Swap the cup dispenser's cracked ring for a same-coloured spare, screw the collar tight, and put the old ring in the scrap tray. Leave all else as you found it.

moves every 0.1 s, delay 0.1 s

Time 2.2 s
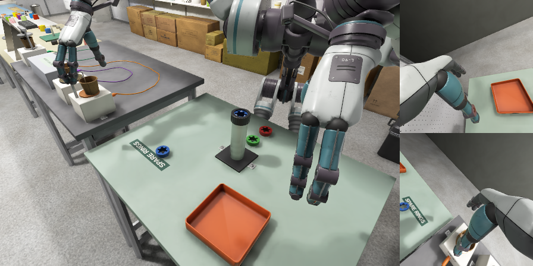C538 R406572428500600500464500407119t521486652i530630654m506630655e471473540 L542566318500600499537501593119t522514652i530370654m506370654e661549333

hold
L500500502500504500500t500497501i500503501m500504500
L499500504501511500500t500493501i500507501m500507500
L499500509501523500500t500490501i500510501m500510500
L498500515501534500500t500489500i500511500m500511500
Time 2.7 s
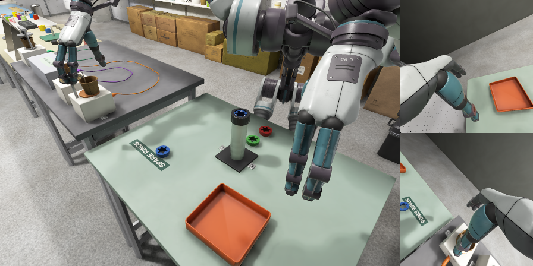C538 R406572428500600500464500407119t521486652i530630654m506630655e471473540 L542566319500600500546500589113t522509653i530376655m506375654e662550333

L497499521500542500500t500490500i500510500m500511500e517514503
L496500527500545501500t499490500i500510500m500511500e514513503
L495500531501546501500t500489500i500510500m500511500
L495500533501546501500t500498500i500499500m500501500
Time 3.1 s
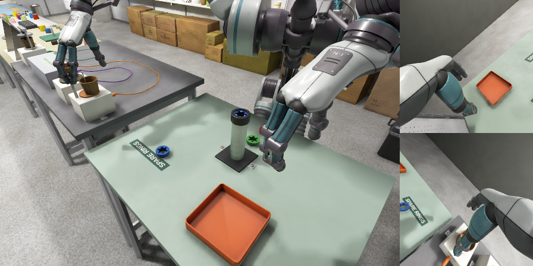C538 R406572428500600500464500407119t521486652i530630654m506630655e471473540 L540566328501600499587500549087t521496653i530389655m506389654e668555335

L494500534501547501500t500489500i500505500m500503500
L494501534502546501500t500499500i500501500m500502500
L493501534502546500500t500496500m500505500e474515495
L493501535501546500500t500499500i500503500m500505500e466512494
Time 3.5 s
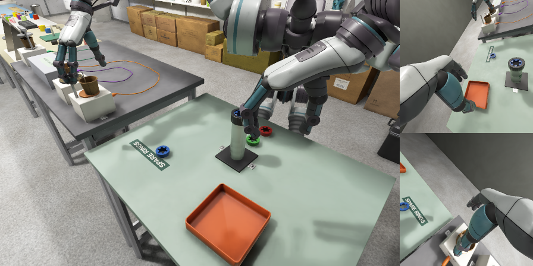C538 R406572428500600500464500407119t521486652i530630654m506630655e471473540 L537566341500600499599500487075t521489653i530393655m506393654e665562334

L494502535501547500500t500490500i500506500m500503500e460512495
L494502535501547499500t501477498i500514499m500506499e454512495
L494501534501547499500t500501500i500500499m500501500e450509497
L494504535501546499500t500507500i500497500e446509499
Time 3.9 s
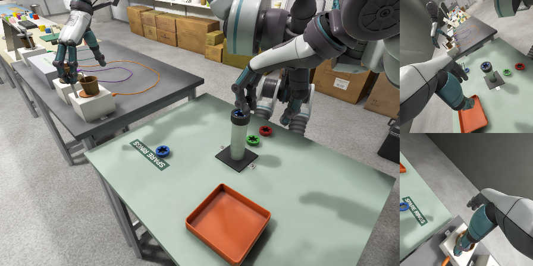C538 R406572428500600500464500407119t521486652i530630654m506630655e471473540 L535567355499600499571500430054t522475653i530403654m506399654e650566331

L493503535501546499500e446505501
L493504535501546499500e448494502
L494503535500547499500e457474502
L494503535500547499500t500501500e463461503
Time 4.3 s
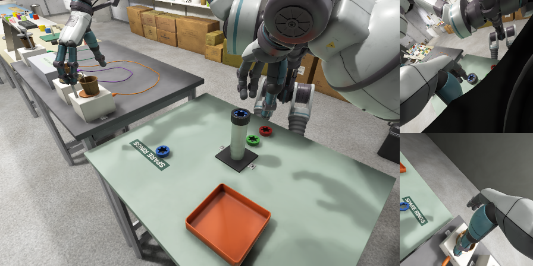C538 R406572428500600500464500407119t521486652i530630654m506630655e471473540 L532568369499600500515500401069t521486653i530397655m506398654e630568331

L495505535500546500500e463451506
L494507534500546500500e464446509
L495509531500546500500e465440513
L495512529500546499500e465440516
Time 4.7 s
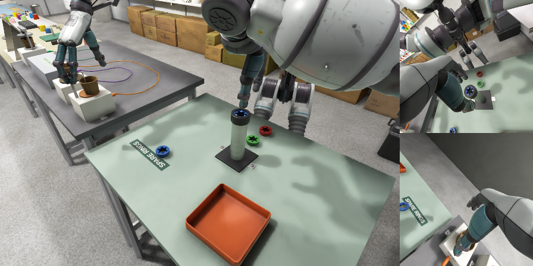C538 R406572428500600500464500407119t521486652i530630654m506630655e471473540 L530571382499600500451500413069t521487653i530397655m506397654e616550332

L496512523500545500500e468442520
L498514515500544500500e475442522
L500512507500538500500e482449521
L500509502500528501500e489464516
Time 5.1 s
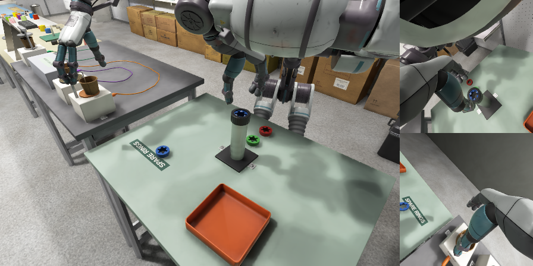C538 R406572428500600500464500407119t521486652i530630654m506630655e471473540 L528576390500600500409501458069t521487653i530397655m506397654e603527339

L500506500500516501500e494482509
Le498492504
hold
hold
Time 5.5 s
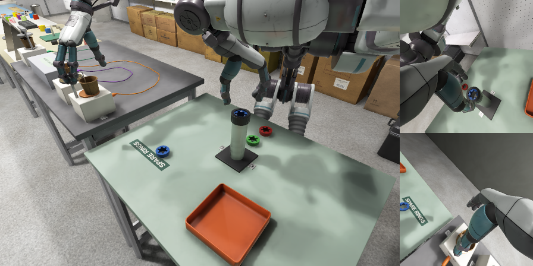C538 R406572428500600500464500407119t521486652i530630654m506630655e471473540 L528578390500600500403500477069t521487653i530397655m506397654e600517344

hold
L500504500t500498500i500502500m500502500
L500508500t500497500i500501500m500501500
L500516500t500492500i500504500m500502500
L500522500t500498500i500502500m500502500e496510498
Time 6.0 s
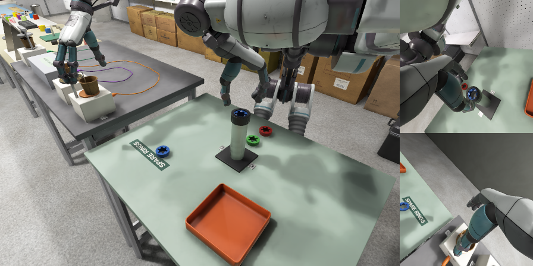C538 R406572428500600500464500407119t521486652i530630654m506630655e471473540 L528580390500600500403500477067t521485653i530398655m506399654e600518343

L500527500t500498500m500501500e496513497
L500528500t500493499i500506499m500504499e497512497
L500523501t500498500i500503500m500503500
L500515500t500496500i500506500m500506500
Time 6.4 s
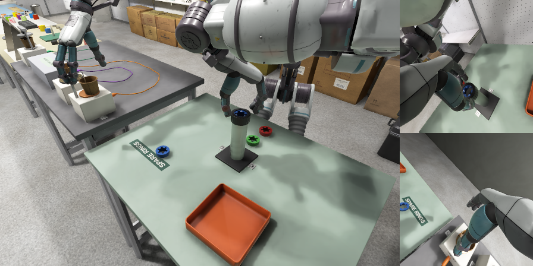C538 R406572428500600500464500407119t521486652i530630654m506630655e471473540 L528590390500600500403500477060t522481653i530401655m506400654e598523342

L500507500t500502500i500506500m500508500
Lt500502500i500510500m500510500
Li500499500m500501500
Lt501486499i500507499m500503499
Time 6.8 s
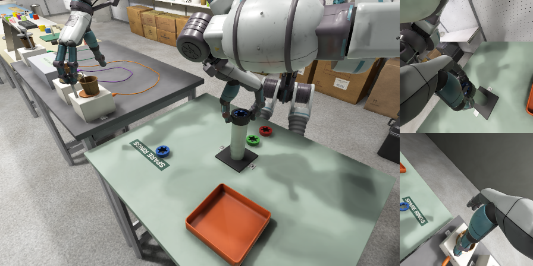C538 R406572428500600500464500407119t521486652i530630654m506630655e471473540 L528594390500600500403500477052t521480653i530407655m506408655e598525342

Lt502472495i500515497m500506498
Lt503463491i500523495m500511497
Lt503466491i499523494
L501500500500494500500t503465490i499526493m501514496
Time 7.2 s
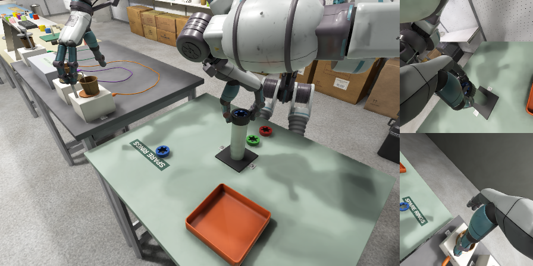C538 R406572428500600500464500407119t521486652i530630654m506630655e471473540 L528594390500600500403500477048t522476653i530407655m506408654e598525342

L501500500500484500500e508497498
L501500500500469500500
L500500500500455500500i499525494e530496491
L501500500500446500500
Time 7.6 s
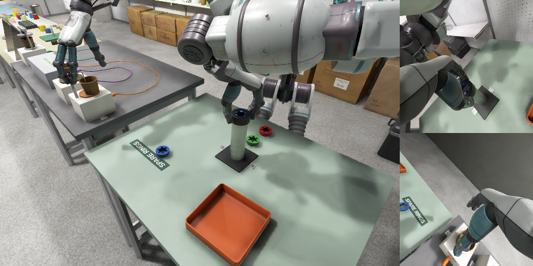C538 R406572428500600500464500407119t521486652i530630654m506630655e471473540 L528594390500600500410500456048t522476653i530408654m506408654e601525341

L500500500500443500500e547496489
L500500500501443500500t502471493i499520495m500510497e554495490
L500500500501443500500t501478495i499516497m500508498e558504489
L500500500501443501500t501484497i499512498m500506499
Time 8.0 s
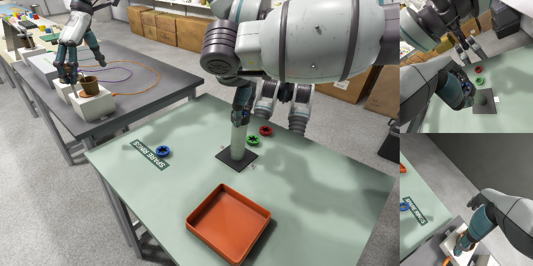C538 R406572428500600500464500407119t521486652i530630654m506630655e471473540 L528594391501600499466499406048t522476653i530408654m506408654e619523337

L499500499500443501500t500487498i500510498m500505499e559487500
L499499499500444501500t500489499i500509499e554468510
L499499499500446501500e547455518
L499499499500452502500t500486498i499512498m500507499
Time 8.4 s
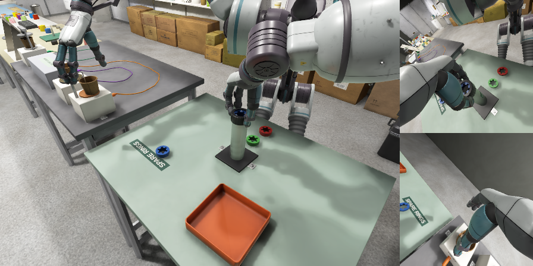C538 R406572428500600500464500407119t521486652i530630654m506630655e471473540 L528594391502600500543499410049t522477653i531407655m506407654e640517338

L499499499500459502500t500485498
L499500498500465501500e511449529
L499500498499471501500e504456527
L499499499499477501500e499463525
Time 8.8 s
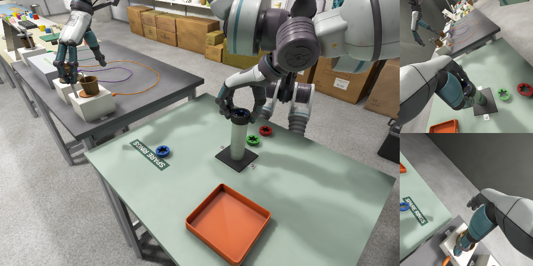C538 R406572428500600500464500407119t521486652i530630654m506630655e471473540 L528594392501600501586500450049t522477653i530408655m506408655e650497348

L499500498499480500500t499486498i499510499m500505499e499474518
L499500498499480500500t499487498e500485511
L500500498499479500500i499509499e501495504
L500500498499478500500t499488498i499508498m500504499e501499501
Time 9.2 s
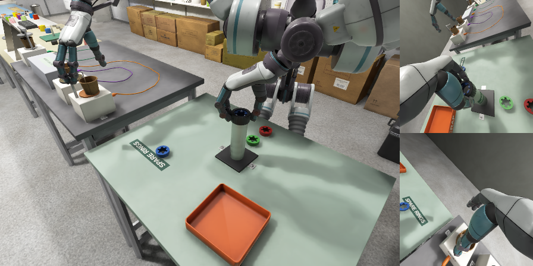C538 R406572428500600500464500407119t521486652i530630654m506630655e471473540 L528593392501600501598499479049t522478653i530408655m506409655e649487355

L499500498499476500500t499489498e500509493
L499500499499473500500i499507499e498522484
L499500498499469500500t500488498i499508499e493531478
L500500498499466500500t500485498i500510499m501505499e485535477
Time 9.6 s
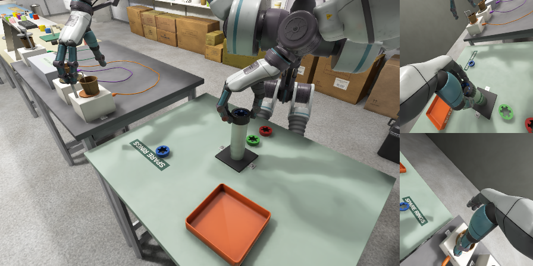C538 R406572428500600500464500407119t521486652i530630654m506630655e471473540 L528593392501600501599499512050t521478653i530408655m506409655e650491352

L499501499499461500500e471537477
L499501499499457499500e457539478
L499501499499454499500i499509498m500504499e445530486
L499501499499452499500
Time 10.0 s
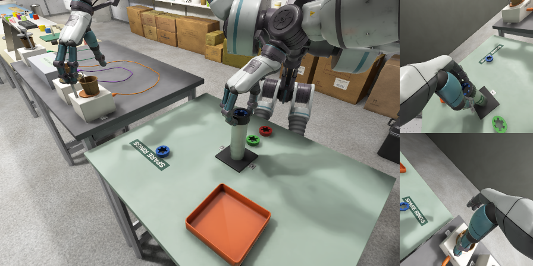C538 R406572428500600500464500407119t521486652i530630654m506630655e471473540 L527593391499600501579500561049t522479653i531409655m506409655e640506343

L499500500499449498500t500487498i499507499m500503499
L500500500499445498500t500487498i499506499e434478522
L500501499499443498500t500494500i500503500m500501500
L500501499499443498500t501500500i500501500m500501500e445487523
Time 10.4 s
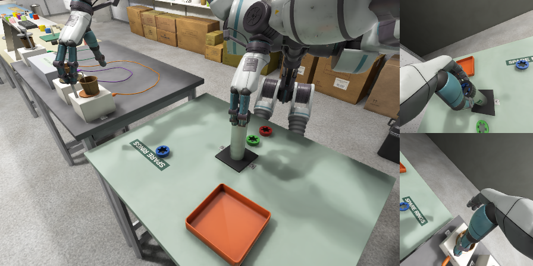C538 R406572428500600500464500407119t521486652i530630654m506630655e471473540 L527593391499600501521499598050t520479653i530409655m506409654e616506345

L500500499500450498500t501501500i501500500m501500500
L500500500500461498500i500499500m500499500
L500501501500482498500t502501500
L500501501500506498500i499498500m500499500
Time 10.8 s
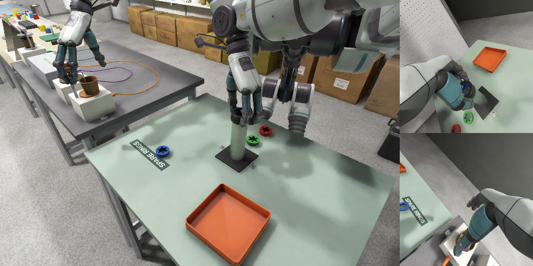C538 R406572428500600500464500407119t521486652i530630654m506630655e471473540 L527593390499600500454499589053t520481653i531408655m507408655e600503350

L500501501500529499500t501505500i500494500m500494500
L501501501500544500500t500504500i499491500m500492500e531500488
L501500501501553501500t500502500i500494500
L501499501501556501500i500498500m500498500e555510480
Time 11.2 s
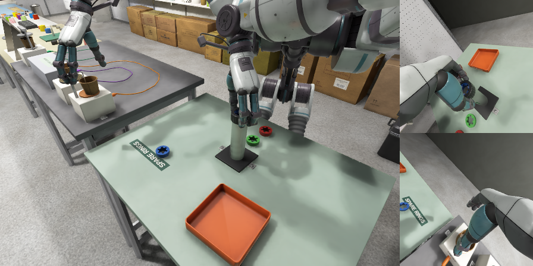C538 R406572428500600500464500407119t521486652i530630654m506630655e471473540 L527593391501600500481500598062t521484653i530403655m506402655e604504349

L501500501501556501500t500499500
L501501501500556501500i500501500e567523478
L501501500501555501500
L502500500501552502500e567531485
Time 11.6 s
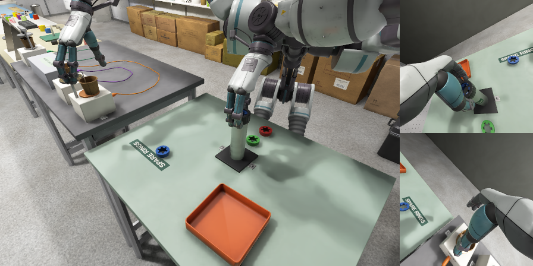C538 R406572428500600500464500407119t521486652i530630654m506630655e471473540 L527593391501600500555500583063t521484653i530400655m506400655e626510341

L502499500502548502500e559528490
L501499500502544502500e548515497
L500499500502541501500
L500500499501538501500
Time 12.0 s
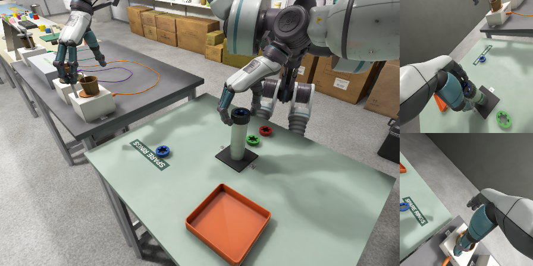C538 R406572428500600500464500407119t521486652i530630654m506630655e471473540 L528593391501600499593499537063t521484653i530401655m506400655e649519338

L500500499501537501500e518520495
L500500499502536501500
L500500499502535501500
L500500500502535500500
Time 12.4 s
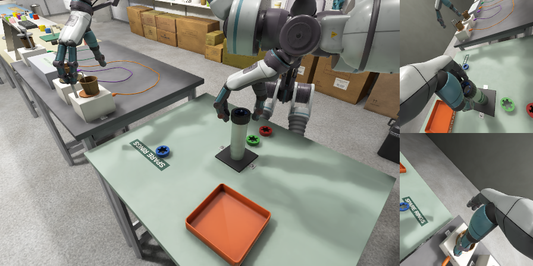C538 R406572428500600500464500407119t521486652i530630654m506630655e471473540 L528593391500600499598499479063t521484653i530401655m506400655e656526337

L499500500501537500500e486534491
L499500500501539500500
L499500500501544500500e468533492
L500501500501548500500
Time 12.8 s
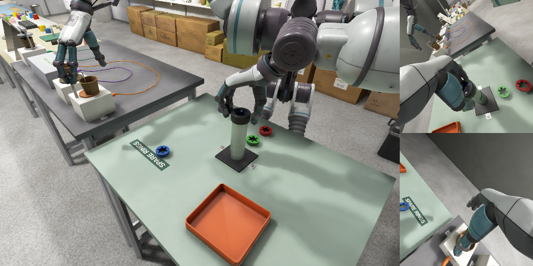C538 R406572428500600500464500407119t521486652i530630654m506630655e471472540 L528593391500600499575499434063t521484653i530401655m506400655e651539333

L499500500501552500500e450528496
L499500500501555499500e441519500
L499499501500556499500
L498500501500556499500e438504507
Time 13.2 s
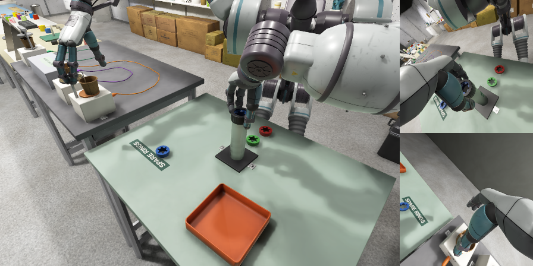C538 R406572428500600500464500407119t521486652i530630654m506630655e471473540 L529593391499600500524500403063t521484653i530401655m506400655e633551330

L498500500499556499500e442492510
L499500500499556499500e444477514
L499499501499556499500e452451518
L498499501499554499500t500498500i500502500m499502500e460430523
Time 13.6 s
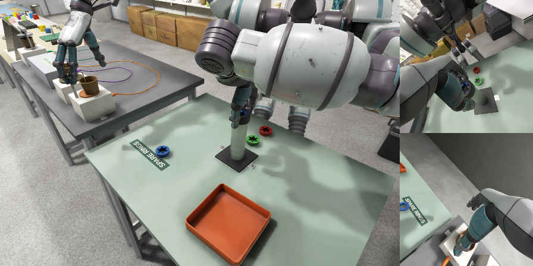C538 R406572428500600500464500407119t521486652i530630654m506630655e471473540 L528593390499600500448500414063t521484653i530401655m506400655e611550333

L499498501499545499500t500495500i500505500m499505500e470428525
L500499501499534500500i500505500m500505500e479455519
L500500500499519500500t500496500i500506500m500505500
L500500499t500496500i500505500m500505500
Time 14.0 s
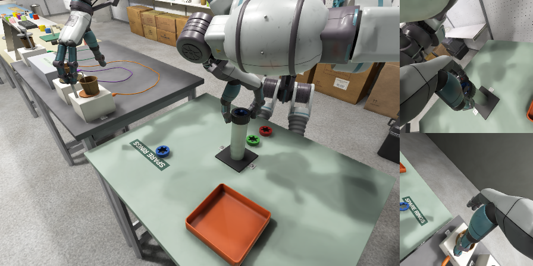C538 R406572428500600500464500407119t521486652i530630654m506630655e471473540 L528593391500600500404500471056t521480654i530404655m506404655e599526341

Lt500496500i500501500
Lt500494499i500505499m500502499
Lt502481496i500513497m501506498
Lt503471493i499521495m501509497
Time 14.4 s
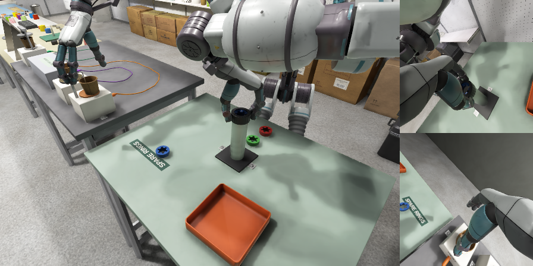C538 R406572428500600500464500407119t521486652i530630654m506630655e471473540 L528593390500600500403500477052t521479654i530406655m505407655e598526342

Lt502474494i499518496
L500500499500494500500t502476495m500510498e502498500
L500500500500483500500t502478496i499517497m500509498
L501499500500469500500t503480496i499516497e519497494
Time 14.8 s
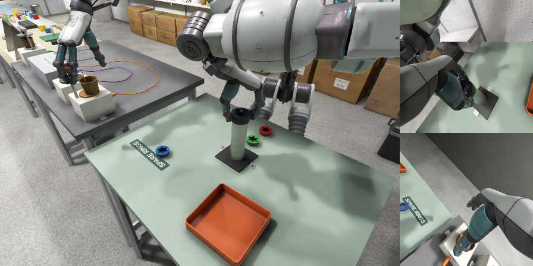C538 R406572428500600500464500407119t521486652i530630654m506630655e471473540 L528593390500600500403500475049t521477653i530407654m506407654e598525342

L501500500501455500500t503481496i500515497m501508498e530497491
L501500500501446500500t502482497i500513498m501507499e541496489
L501499500500443500500t502483497e549494489
L501499500500442500500i499512498m500506499
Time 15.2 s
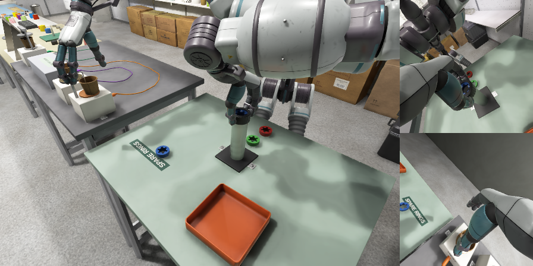C538 R406572428500600500464500407119t521486652i530630654m506630655e471473540 L528593391500600500432500427049t521477653i531408655m506408654e609524339

L500500500501442501500t502484498e559507488
L500500499501442501500t502485498
L500499499501443501500i499512498e560487500
L500499500500444501500e554468510
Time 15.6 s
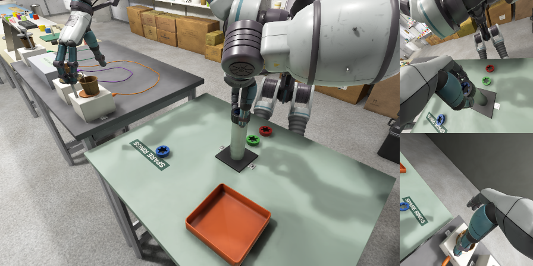C538 R406572428500600500464500407119t521486652i530630654m506630655e471473540 L528593391501600499505499400049t522477653i530407655m506408655e630524336

L500499500500446501500t501486498i499512498e548455518
L500499499500452502500e535448525
L500499499500459502500
L500499499500465501500e512450529
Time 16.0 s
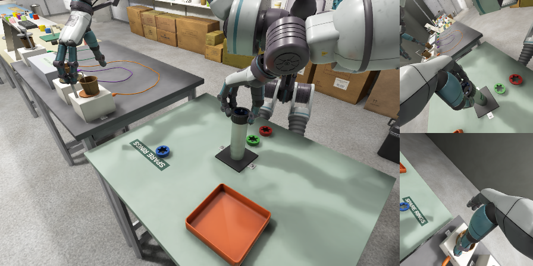C538 R406572428500600500464500407119t521486652i530630654m506630655e471473540 L528593392501600500571499430049t522477653i530407655m506408655e648507343

L500499499500471501500e506460526
L500499499499477501500e501466523
L500499499499479500500e499475518
L500500500499479500500t499486498i499511498m500505499e500486510
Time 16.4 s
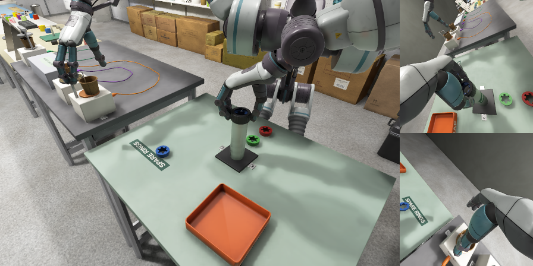C538 R406572428500600500464500407119t521486652i530630654m506630655e471473540 L528593392500600501592500462049t523477653i530407655m506408655e650490353

L500500499499479500500e501495504
L500499499500479500500t499487498e500499501
L499500499500476500500e500508494
L499500500499473500500e498521485
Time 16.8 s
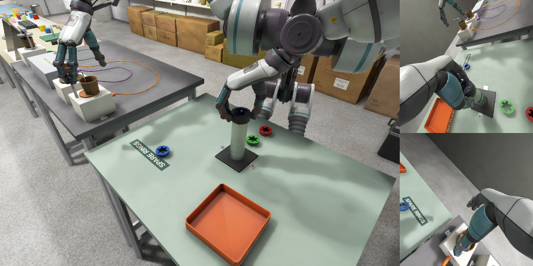C538 R406572428500600500464500407119t521486652i530630654m506630655e471473540 L528593392500600500599500490049t522478653i530407655m505408655e650487355

L499500499499469500500e493531478
L499500499500465500500e484534476
L499500499500461500500e471536477
L499500500500457499500e457539478
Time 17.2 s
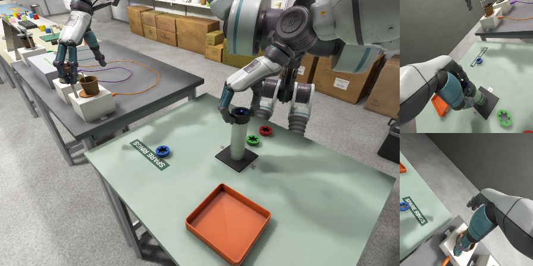C538 R406572428500600500464500407119t521486652i530630654m506630655e471473540 L528593392500600500594500535050t522478653i530408655m505409655e647498348

L499500500499454499500e445529486
L499500500499452499500
L499500500499449498500e434484516
L500500500499445498500i500508499m501503499
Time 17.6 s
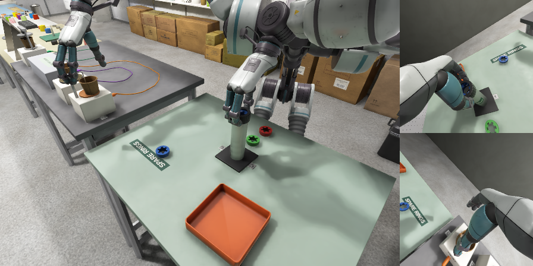C538 R406572428500600500464500407119t521486652i530630654m506630655e471473540 L527593391499600501555500583050t521479653i530409654m505409655e629509341

L500500500499443498500t501493499i500504499m500502499e438481525
L500500500499443498500t501500500i499500500m500501500
L500500500500450498500t501501500i500499500m499500500
L500500500500460498500t501501500m500499500e471496513
